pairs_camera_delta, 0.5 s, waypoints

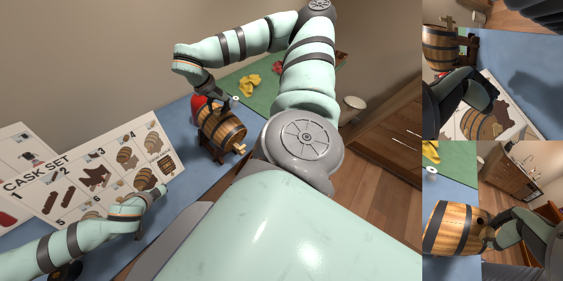R 20 -105 514, -11 56 82, 99 0 14, 21, tips 12 23 104, 19 57 105, 6 57 105. L -214 199 555, -43 21 88, -76 43 -48, 0, tips 18 -37 67, 15 -40 104, 5 -37 63. Base. Head -49 52. Camera 625, 5 -58 -81

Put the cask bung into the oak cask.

R: position x=+27 y=-25 z=+14 rotation rx=-0.1 ry=+4.9 rz=+0.4 grip=-15 thumb thumb_x=+5 thumb_y=+34 thumb_z=-16 index index_x=-2 index_y=-18 index_z=-7 middle middle_x=-1 middle_y=-17 middle_z=-8 | L: position x=+0 y=+0 z=+0 thumb thumb_x=+0 thumb_y=+0 thumb_z=+0 index index_x=+0 index_y=+0 index_z=+0 middle middle_x=+0 middle_y=+0 middle_z=+0 | base forward=+0 left=+0 turn_left=+0.0
